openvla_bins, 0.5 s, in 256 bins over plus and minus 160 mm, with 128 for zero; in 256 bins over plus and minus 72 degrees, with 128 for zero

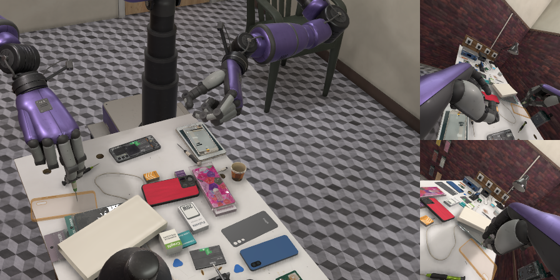R -387 87 1406, 7 87 49, 57 37 -74, 0, tips 26 70 217, 41 92 218, 11 97 219, -17 75 98, -39 74 89. L -62 -89 1595, -82 54 -17, -51 -58 63, 10, tips 30 -56 195, 30 -109 198, 11 -76 130, -17 -70 115, -37 -68 104. Camera 1126, 8 -77 -64

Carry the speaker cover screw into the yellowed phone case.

118 139 126 128 128 128 0 128 128 128 128 128 128 128 128 128 128 128 128 128 128 128 128 128 128 128 128 128 15 128 128 128 128 128 128 128 128 128 128 128 128 128 128 128
